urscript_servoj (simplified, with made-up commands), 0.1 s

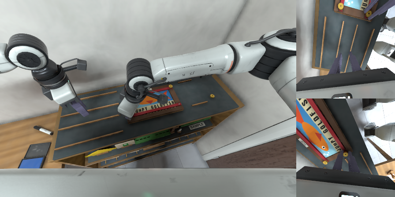R joints 89 10 -98 107 -100 70 31, 370 79 52, 10 23 -97, -92 38 0, 19. L joints 96 64 -98 124 91 -86 6, 372 266 86, 0 0 -100, -80 -61 0, 30. Torso joints 319. Base. Head 0 54. Camera 143 0 486, 58 0 -81, 0 -100 0
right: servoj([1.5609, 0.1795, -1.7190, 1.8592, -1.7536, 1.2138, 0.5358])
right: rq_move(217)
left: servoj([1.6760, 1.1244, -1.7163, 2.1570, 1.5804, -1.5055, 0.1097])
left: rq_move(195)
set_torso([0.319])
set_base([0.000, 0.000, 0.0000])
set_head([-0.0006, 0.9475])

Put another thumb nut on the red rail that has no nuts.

right: servoj([1.5593, 0.1796, -1.7202, 1.8589, -1.7548, 1.2124, 0.5355])
right: rq_move(191)
set_base([0.000, 0.000, 0.0003])
set_head([-0.0033, 0.9464])
